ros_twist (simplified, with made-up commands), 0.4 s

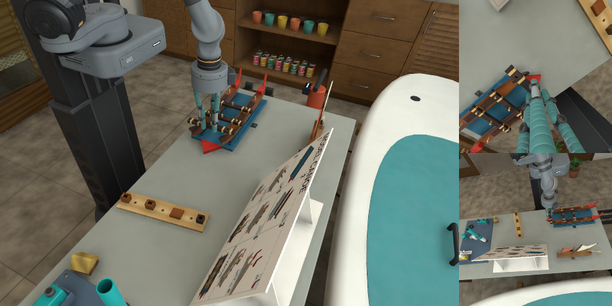R 402 12 119, 0 -1 -100, 7 -100 1, 27. Base. Camera 769 -627 685, -31 66 -68, 90 44 2

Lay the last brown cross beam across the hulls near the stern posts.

twist: {linear: {x: -0.014, y: 0.233, z: 0.009}, angular: {x: 0.00, y: 0.00, z: -0.05}}
gripper: {position: 0.000}
cmd_vel: {linear: {x: 0.000, y: 0.000}, angular: {z: 0.000}}
